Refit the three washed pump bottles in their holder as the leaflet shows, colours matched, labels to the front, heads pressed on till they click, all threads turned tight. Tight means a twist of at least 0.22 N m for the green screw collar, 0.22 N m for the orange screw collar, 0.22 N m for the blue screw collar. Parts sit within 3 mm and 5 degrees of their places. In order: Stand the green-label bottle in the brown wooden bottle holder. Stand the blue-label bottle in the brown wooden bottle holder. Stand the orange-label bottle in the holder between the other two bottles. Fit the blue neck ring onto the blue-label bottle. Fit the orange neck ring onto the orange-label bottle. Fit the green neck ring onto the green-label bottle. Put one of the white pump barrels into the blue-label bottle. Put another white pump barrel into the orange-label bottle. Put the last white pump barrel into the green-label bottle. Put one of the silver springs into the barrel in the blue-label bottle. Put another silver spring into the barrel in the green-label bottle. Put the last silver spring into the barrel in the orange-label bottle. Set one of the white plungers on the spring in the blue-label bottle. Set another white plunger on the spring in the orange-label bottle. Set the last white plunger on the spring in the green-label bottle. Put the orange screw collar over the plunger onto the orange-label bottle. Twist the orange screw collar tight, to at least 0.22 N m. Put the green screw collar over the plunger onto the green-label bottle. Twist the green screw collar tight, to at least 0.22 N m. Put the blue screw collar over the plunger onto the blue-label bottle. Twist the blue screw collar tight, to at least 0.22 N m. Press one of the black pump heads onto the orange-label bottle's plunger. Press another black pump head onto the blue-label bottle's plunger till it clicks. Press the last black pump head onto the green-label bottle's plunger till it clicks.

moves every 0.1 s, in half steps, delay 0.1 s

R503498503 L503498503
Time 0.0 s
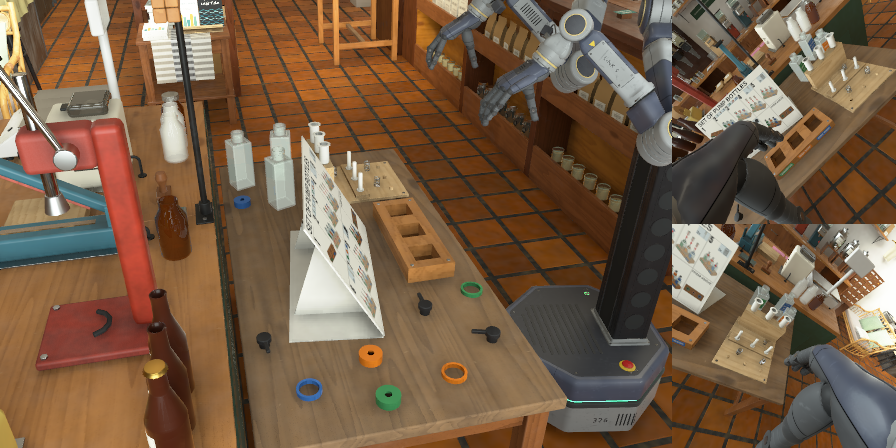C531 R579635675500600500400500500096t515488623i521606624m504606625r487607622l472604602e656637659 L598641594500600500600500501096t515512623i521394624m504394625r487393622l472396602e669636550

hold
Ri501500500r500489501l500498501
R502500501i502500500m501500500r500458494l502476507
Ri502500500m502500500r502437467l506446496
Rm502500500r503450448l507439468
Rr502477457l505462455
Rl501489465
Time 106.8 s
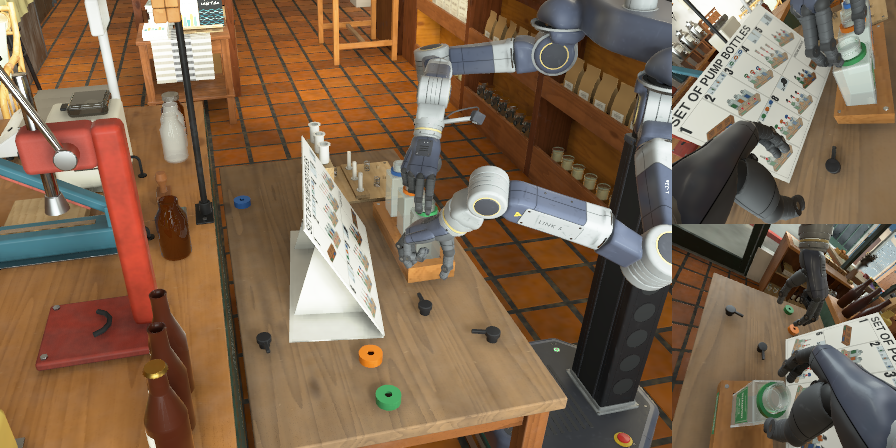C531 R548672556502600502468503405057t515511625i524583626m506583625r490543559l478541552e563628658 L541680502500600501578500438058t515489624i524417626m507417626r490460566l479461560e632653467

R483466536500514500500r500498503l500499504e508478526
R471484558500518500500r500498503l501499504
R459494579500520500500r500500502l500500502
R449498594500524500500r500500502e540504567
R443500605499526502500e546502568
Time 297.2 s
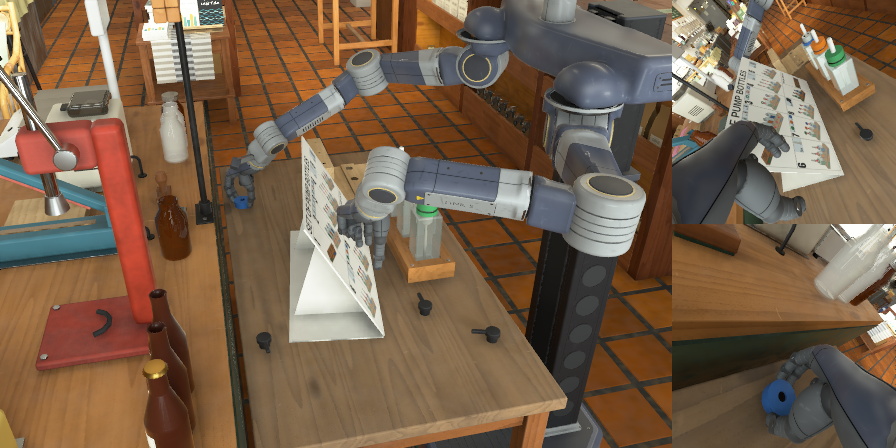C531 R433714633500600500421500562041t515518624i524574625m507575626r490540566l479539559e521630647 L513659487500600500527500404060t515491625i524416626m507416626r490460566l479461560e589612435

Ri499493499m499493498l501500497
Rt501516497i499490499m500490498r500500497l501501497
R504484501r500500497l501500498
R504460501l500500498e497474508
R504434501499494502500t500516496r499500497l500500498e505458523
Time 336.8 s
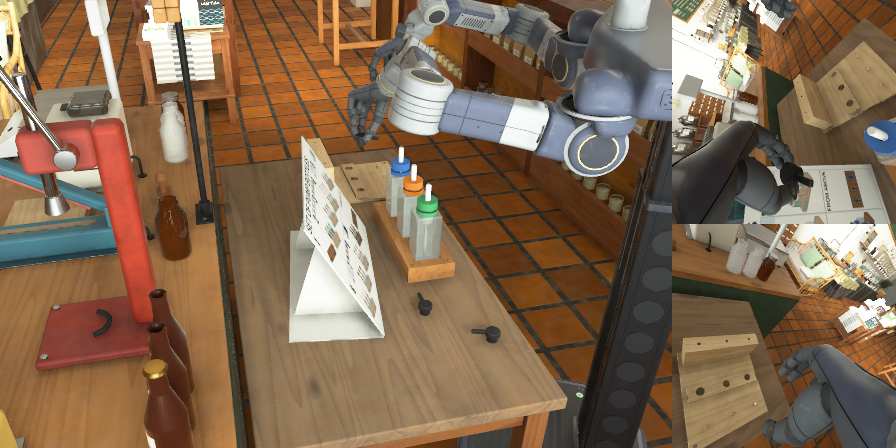C531 R534642659500600500419500559059t515510625i524584625m506584625r490540566l479539559e626610676 L516649594470594483550500413022t515472624i524436625m506435625r490457555l478458551e539595501

B469445570
B469444571
B469445570
B470448566
B473452561
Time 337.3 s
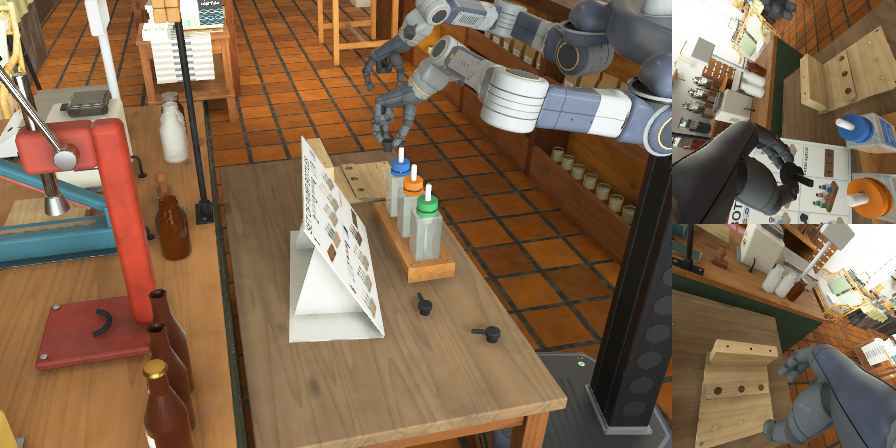C531 R531642653500600500407500536059t515510625i524584625m506584625r490540566l479539559e615610693 L530649585476594475571500430022t515472624i524436625m506435625r490457555l478458551e577596501

B476459553
B480466544
B485475533
B490484521
B495493509
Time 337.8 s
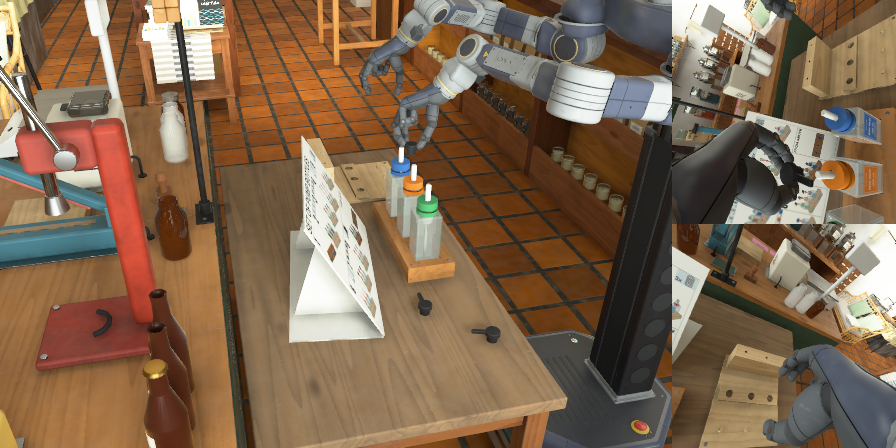C531 R529642648500600500401500517059t515510625i524584625m506584625r490540566l479539559e604610702 L542649581481594471583500444022t515472624i524436625m506435625r490457555l478458551e604596507

hold
hold
Lt500484495m500506498
hold
hold
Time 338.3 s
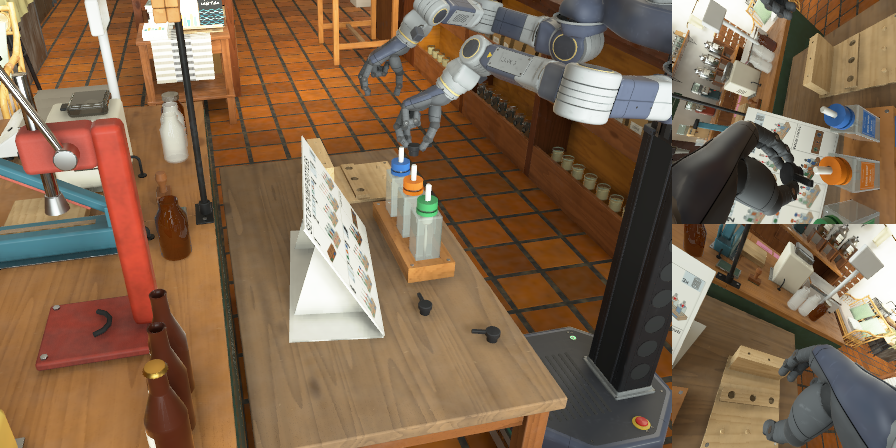C531 R529642646500600500401500516059t515510625i524584625m506584625r490540566l479539559e603610703 L543650579481594471584500446022t515472624i524436625m506435625r490457555l478458551e606596508

L508506507
L509516510
L509524505502502501500
L506524500
L503514499
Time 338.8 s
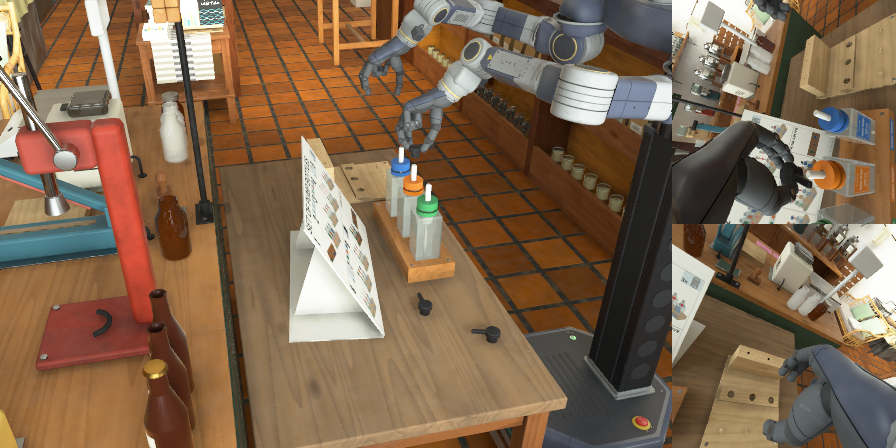C531 R529642647500600500401500516059t515510625i524584625m506584625r490540566l479539559e604610703 L544653582481594471584500445022t514472624i524436625m506435625r490457555l478458551e605597509

L503502499t502484496m500507498
hold
hold
hold
L501500496506498502500
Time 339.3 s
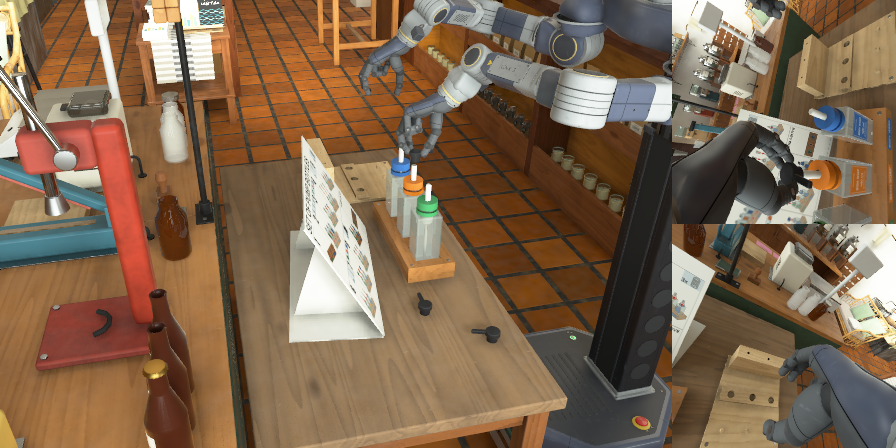C531 R529642647500600500401500516059t515510625i524584625m506584625r490540566l479539559e604610704 L544654582481594472583500445022t514472624i524436625m507435626r490457555l478458551e605598508

L499500496509496503500
L499502496508498503500
L501504498
L503506499
R503498499 L503508499t503484495
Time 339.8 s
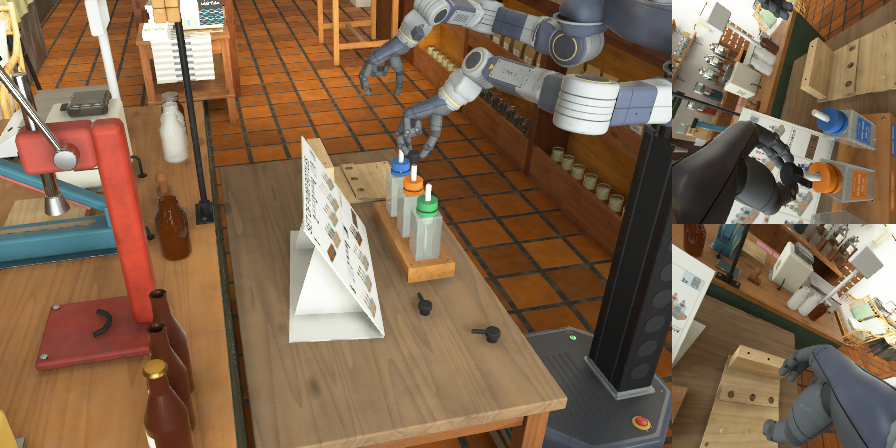C531 R529642647500600500401500516059t515510625i524584625m506584625r490540566l479539559e604610703 L544655582480595476584505446022t514472624i524436625m507435626r490457555l478458551e606600506

L503510499
L503510499
L505508498e499500502
L505510498
hold
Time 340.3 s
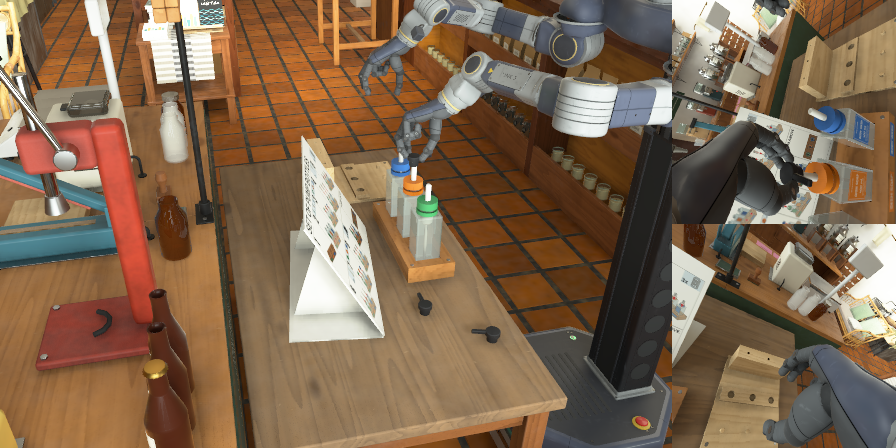C531 R529642647500600500401500516059t515510625i524584625m506584625r490540566l479539559e603610703 L544657582479595476584505446022t515472624i524436625m507435625r490457555l478458551e606601506

L501498498500500500500
L501498496
hold
hold
Lt502485496i498510497m499508497
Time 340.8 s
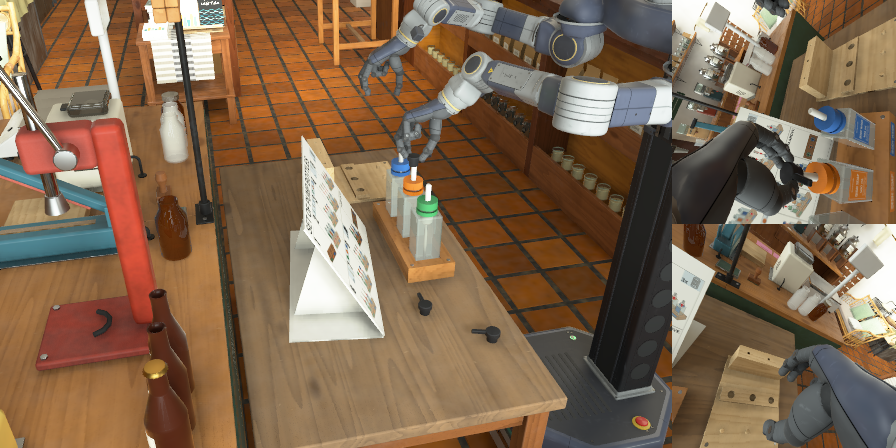C531 R529642647500600500401500516059t515510625i524584625m506584625r490540566l479539559e603610703 L543657582479595476584505446022t515472623i524436625m507435626r490457555l478458551e606601506

hold
hold
L503490497
L503478497
L503478499
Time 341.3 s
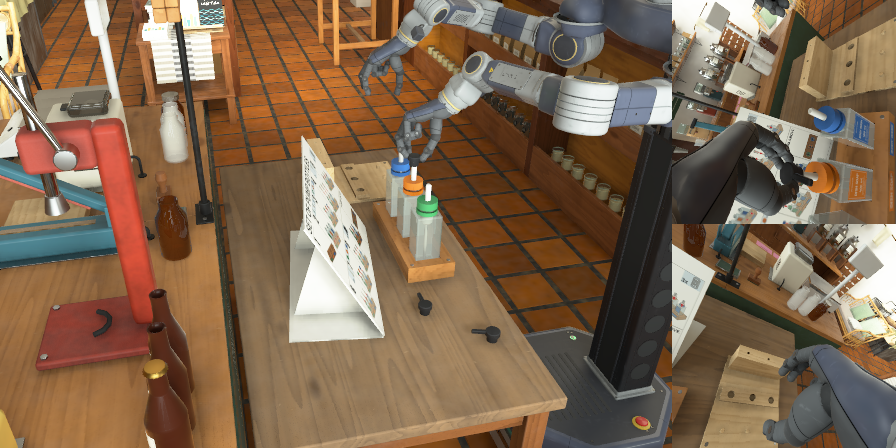C531 R529642647500600500401500516059t515510625i524584625m506584625r490540566l479539559e603610703 L544657582479595476584505446022t515472624i524436625m506435625r490457555l478458551e606600506

hold
hold
hold
L501500496499502497500
L501502496499508496500
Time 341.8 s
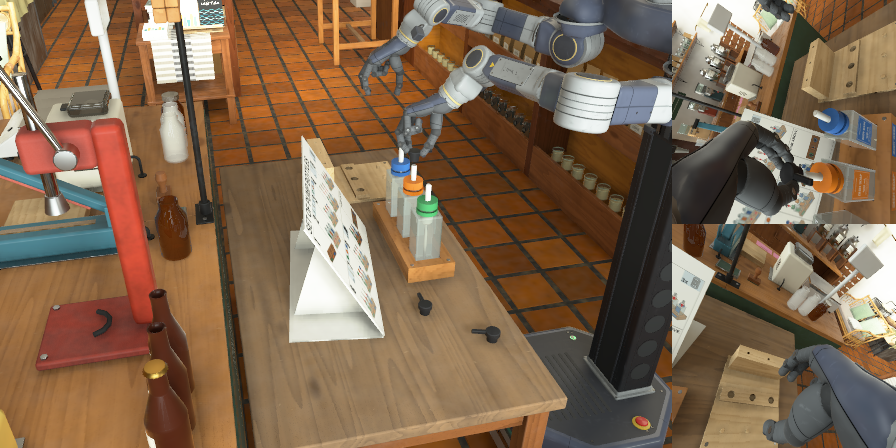C531 R529642647500600500401500516059t515510625i524584625m506584625r490540566l479539559e603610703 L544654582479595476584505446022t516472624i524436625m506435625r490457555l478458551e606599506

L501502496499510496500
L501502496
L503504499
L503508499
L503510499
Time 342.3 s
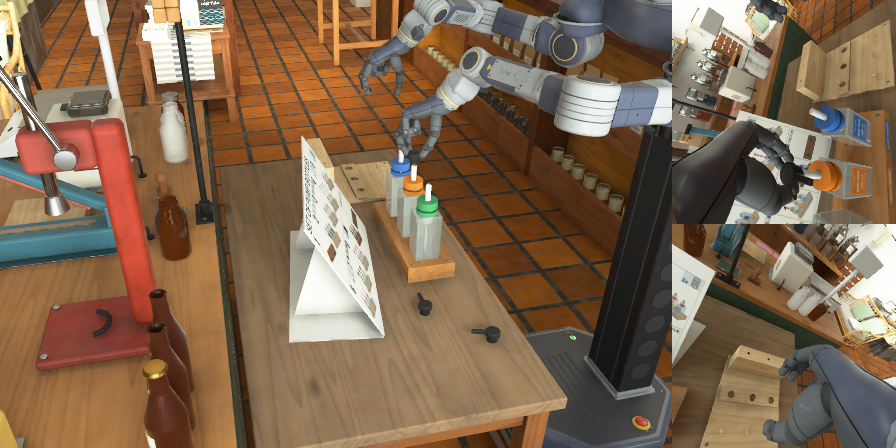C531 R529642647500600500401500516059t515510625i524584625m506584625r490540566l479539559e603610703 L543655581481595476581502442022t516472624i524436625m506435625r490457555l478458551e606600506

L503510499
L503510499
L503510499
L503508499
L503498499
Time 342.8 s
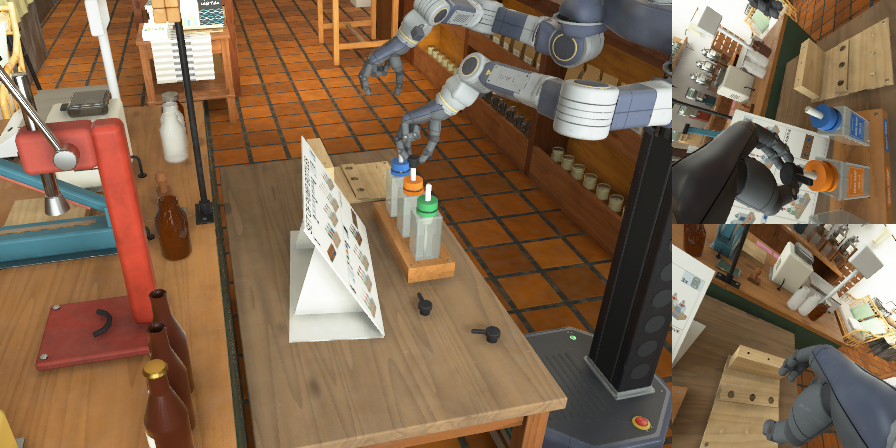C531 R529642647500600500401500516059t515510625i524584625m506584625r490540566l479539559e603610703 L543658581481595476581502442022t516472624i524436625m506435625r490457555l478458551e606602506

hold
hold
Lt500485496
hold
hold
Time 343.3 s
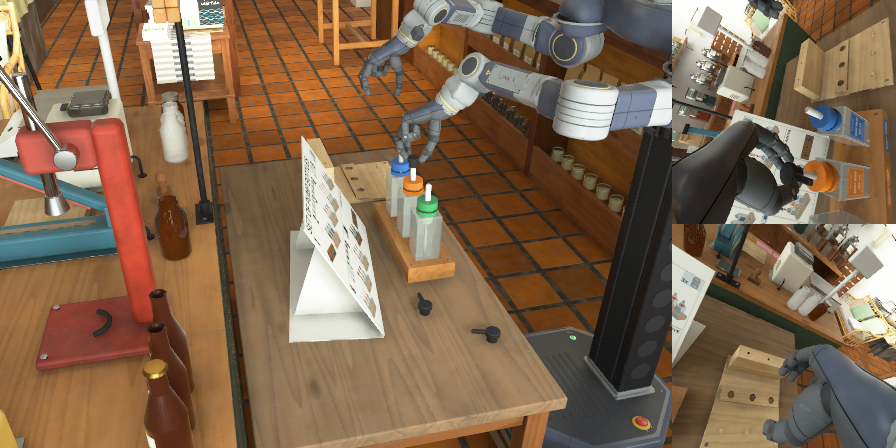C531 R529642647500600500401500516059t515510625i524584625m506584625r490540566l479539559e603610703 L543658581481595476581502442022t515472624i523436625m506435625r490457555l478458551e606602506

L503500497t501482495m500508497
Lt503472490i498515495m500513494r500500501
L503502497t504468487i498518493m500516493
L503506499t504467487i497519493
L503512499
